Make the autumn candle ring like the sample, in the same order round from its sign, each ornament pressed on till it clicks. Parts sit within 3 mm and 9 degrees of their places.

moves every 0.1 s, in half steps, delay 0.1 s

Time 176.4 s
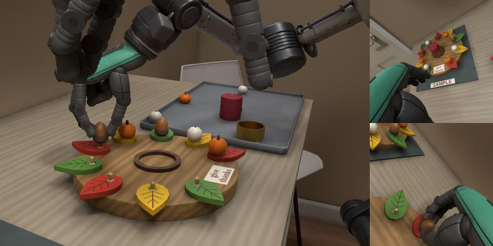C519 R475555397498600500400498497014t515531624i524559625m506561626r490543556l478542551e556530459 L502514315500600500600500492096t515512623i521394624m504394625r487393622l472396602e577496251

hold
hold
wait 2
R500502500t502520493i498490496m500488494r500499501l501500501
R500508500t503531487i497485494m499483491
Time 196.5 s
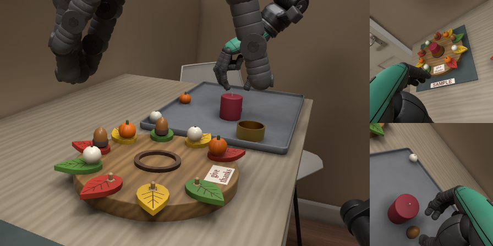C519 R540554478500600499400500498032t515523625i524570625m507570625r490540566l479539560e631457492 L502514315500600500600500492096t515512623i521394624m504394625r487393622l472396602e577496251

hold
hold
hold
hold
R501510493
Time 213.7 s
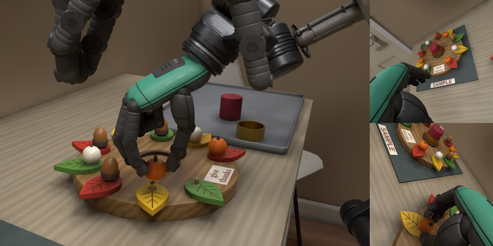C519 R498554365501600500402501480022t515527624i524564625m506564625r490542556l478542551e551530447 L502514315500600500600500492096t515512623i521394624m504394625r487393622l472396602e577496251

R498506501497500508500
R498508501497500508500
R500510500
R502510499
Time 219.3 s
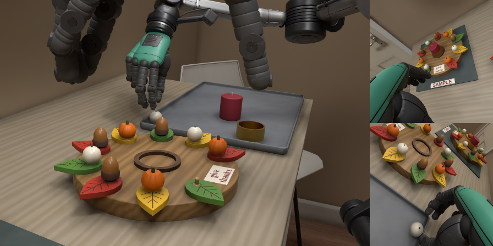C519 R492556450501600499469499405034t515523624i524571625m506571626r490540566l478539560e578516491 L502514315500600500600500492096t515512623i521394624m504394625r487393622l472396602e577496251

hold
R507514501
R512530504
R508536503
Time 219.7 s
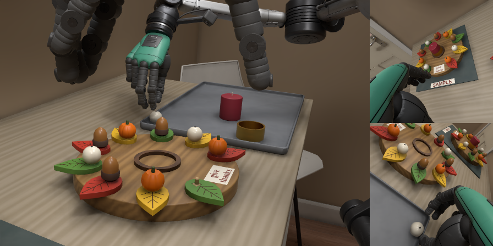C519 R493558450501600499469499405034t515523624i524571625m506571626r490540566l478539560e578516491 L502514315500600500600500492096t515512623i521394624m504394625r487393622l472396602e577496251

R503532501t500502500i500497500m500497500
R500520500t500504500i500495500m500494500
R500508500t500504500i500495500
R500502500t500504500i500495500m500494500
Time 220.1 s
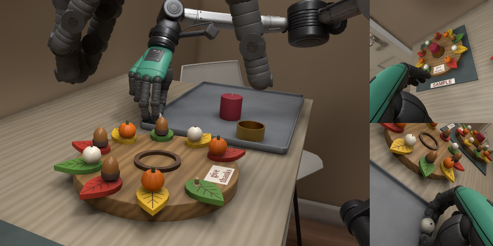C519 R494564451501600499469499405029t515524624i524568625m506569626r490540566l478539560e579518490 L502514315500600500600500492096t515512623i521394624m504394625r487393622l472396602e577496251

R502502499t500504500i500495500m500494500
Ri500495500m500494500
Rt500501500i500499500m500499499
Rt501507498i499498499m500498498r500500499l501500499
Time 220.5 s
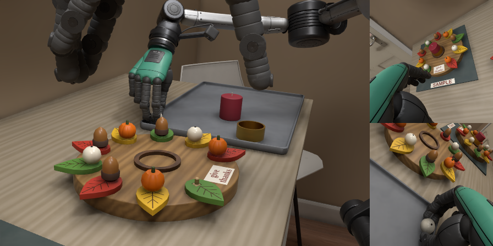C519 R494564451501600499469499405021t515527625i524563626m506563626r490540566l478539560e579518490 L502514315500600500600500492096t515512623i521394624m504394625r487393622l472396602e577496251

Rt501511497i499496498m500496497r500500497l501500497
Rt501512497m500495498
Ri499494498m500494498r500500497l501500497
R500500500r500500497
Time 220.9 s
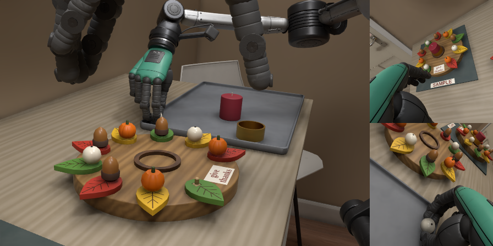C519 R494565451501600499469499405020t515528624i524563625m506563625r490540563l479539557e580518490 L502514315500600500600500492096t515512623i521394624m504394625r487393622l472396602e577496251

R500502500r500500497l500500498
Ri499495499r500500497l500500498
hold
Rr500501497l500501498
hold
R500494500
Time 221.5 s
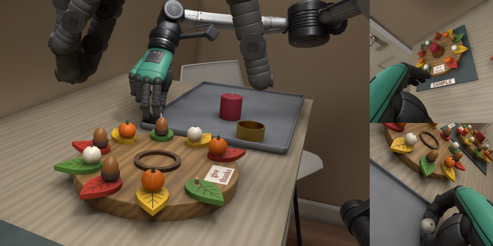C519 R494565451501600499469499405020t515528624i524563625m506563625r491540559l479540553e580518490 L502514315500600500600500492096t515512623i521394624m504394625r487393622l472396602e577496251

R499480498r499501499l500501499
R502458488502502499500
R508438473
R514434449502506499500r500501499l500501499
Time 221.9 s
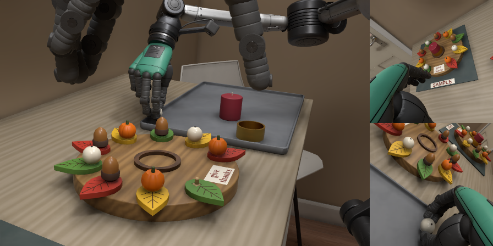C519 R494561450501600499469500405020t515528624i524563625m506563625r490541557l478541552e579517491 L502514316501600500600499492096t515512623i521394624m504394625r487393622l472396602e577496251

R516446424502510499500
R520462405504512498500e488494496
R521474398504512498500e481498491
R523482398504512498500
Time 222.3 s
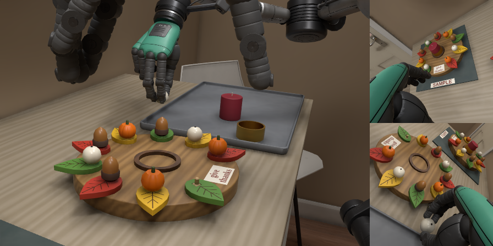C519 R498549435502600502463503407020t515528624i524563625m506563625r490542556l478542551e578515491 L502514315500600500600500492096t515512623i521394624m504394625r487393622l472396602e577496251

R525490397504512498500
R524494395504512498500
R524498395503512497500
R522502396501514497500
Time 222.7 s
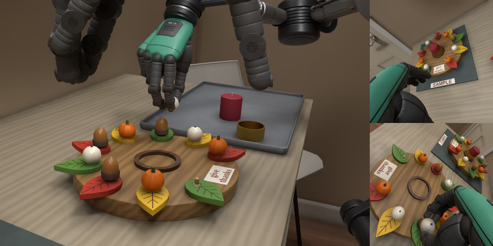C519 R503547413503600506455507411020t515528624i524563625m506563625r490542556l478542551e571517486 L502514315500600500600500492096t515512623i521394624m504394625r487393622l472396602e577496251

R522504396502514499500
R525508397504512498500
R523512398504512498500
R521516403504512498500e457514438
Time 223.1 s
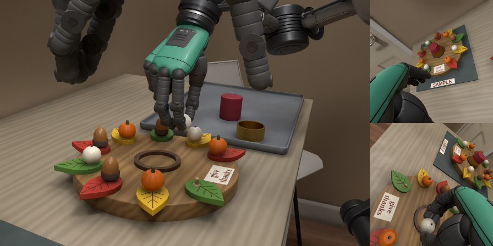C519 R507548391506599508446510416020t515528624i524563625m506563625r490542556l478542551e562521475 L502514315500600500600500492096t515512623i521394624m504394625r487393622l472396602e577496251

R520520412504512498500e464512439
R517522430502508499500e475512450
R511522454499506498500
R505518476
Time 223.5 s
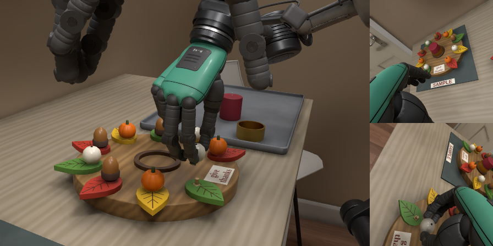C519 R511552373508599511440513421020t515528624i524563625m506563625r490542556l478542551e554524462 L502514315500600500600500492096t515512623i521394624m504394625r487393622l472396602e577496251

hold
R502502499
hold
hold
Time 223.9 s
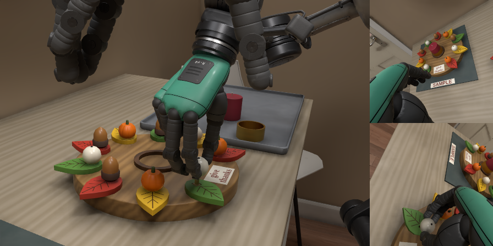C519 R512555370509599510439513422020t515528624i524563625m506563625r490542556l478542551e553526460 L502514315500600500600500492096t515512623i521394624m504394625r487393622l472396602e577496251

R500500500497500503500
R501502502492500508500
R502502504487500510500
R502502504485500511500
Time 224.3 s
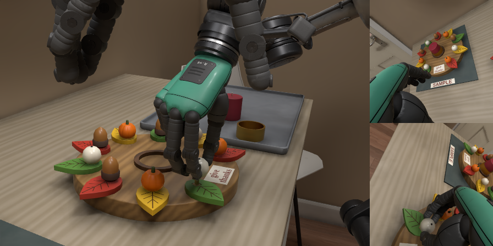C519 R512555370506600507438510422020t515528624i524563625m506563625r490542556l478542551e555526461 L502514315500600500600500492096t515512623i521394624m504394625r487393622l472396602e577496251

R501504502489500509500
R502508499
R500508500498500501500
hold
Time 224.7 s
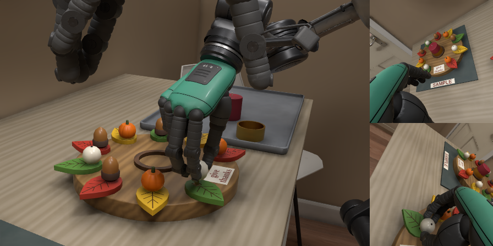C519 R512556370500600499438500421020t515528624i524563625m506563625r490542556l478542551e559529465 L502514315500600500600500492096t515512623i521394624m504394625r487393622l472396602e577496251

hold
hold
R500500500t502517495i499492497m500492497r500501500
R500504500t502520494i499491497m500491497
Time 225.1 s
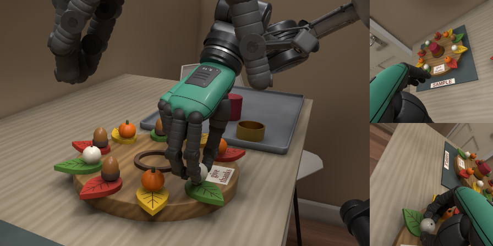C519 R512557370501600499438500421020t515528624i524563625m506563625r490542556l478542551e559529465 L502514315500600500600500492096t515512623i521394624m504394625r487393622l472396602e577496251

Rt501510498i499495499m500496499
Rt500499500i500501500m499500500r500499500
Rt500498500i500501500m500501500
R500496500t500498500i500502500m500502500
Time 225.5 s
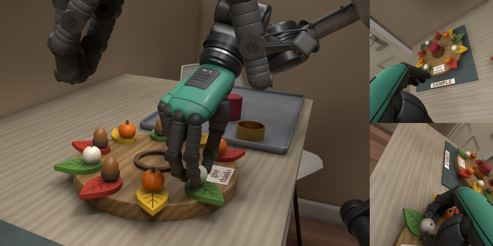C519 R512558370501600499438500421022t515527624i524564625m506563626r490542556l478542551e559529465 L502514315500600500600500492096t515512623i521394624m504394625r487393622l472396602e577496251

R500494500t500498500i500502500m500502500
R502490499i500502500
R503488501502500499500t500505500i500495500m500495499r500499510l501497509
R501488502i500495500
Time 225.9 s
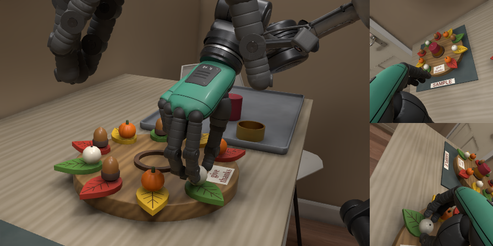C519 R512556370501600499438500421025t515525624i524566625m506565626r490541557l478542551e559529465 L502514315500600500600500492096t515512623i521394624m504394625r487393622l472396602e577496251

R500488500t500509500i500495500m500494500
R500488500t500504500i500495500m500498500r500500502
R501490502t500504500m500501500
R503500501502500499500t501503499i499498499m500497499
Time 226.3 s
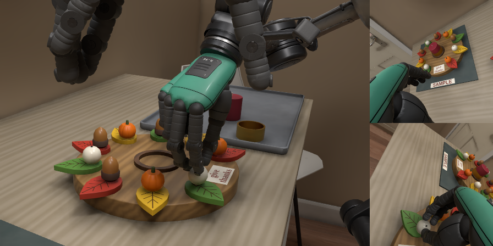C519 R512554370501600500438501421011t515533624i524559626m506560625r490540566l479539560e558528465 L502514315500600500600500492096t515512623i521394624m504394625r487393622l472396602e577496251

R503508501t502519493i498491496m500489496r500500498l500500498
R501510502t500502500i500499500m500497500r499500500l500500499
R503514503t500501500i500499500m500499499r500500499
R504518505r500500499l500500499
